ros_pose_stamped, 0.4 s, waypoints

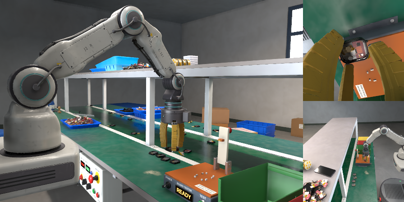R 528 2 131, 0 0 -100, 100 -3 0, 43. Camera -35 -685 377, 56 82 -8, 83 -56 1
pose: {position: {x: 0.5276, y: 0.0025, z: 0.1306}, orientation: {x: -0.716, y: -0.698, z: 0.001, w: 0.001}}
gripper: {position: 0.0431}

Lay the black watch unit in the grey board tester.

pose: {position: {x: 0.5534, y: -0.0954, z: 0.1199}, orientation: {x: -0.717, y: -0.697, z: 0.002, w: 0.001}}
gripper: {position: 0.0399}
